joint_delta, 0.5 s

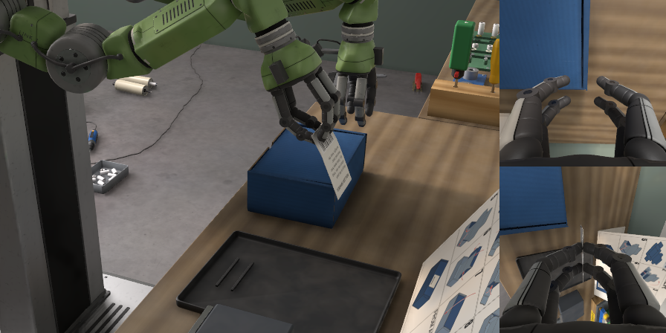R joints -13 -23 78 67 31 -114 49, 566 -113 949, 49 -1 -87, 87 0 49, 0, tips 18 -5 146, 18 7 146, -18 6 146, -18 -6 146. L joints -6 -3 76 33 46 -128 -39, 564 147 876, 7 0 -100, 1 100 0, 39, tips 19 28 147, 18 -27 146, -18 -27 147, -18 27 146. Torso joints 672. Base. Camera 835 -1090 1409, -33 82 -46, 93 38 1

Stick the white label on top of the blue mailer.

R229321345736096812645501t500508496i500487493m500488495r500509496 L445543480464486510551501t500500500i500500500m500500500r500500500 B500500500
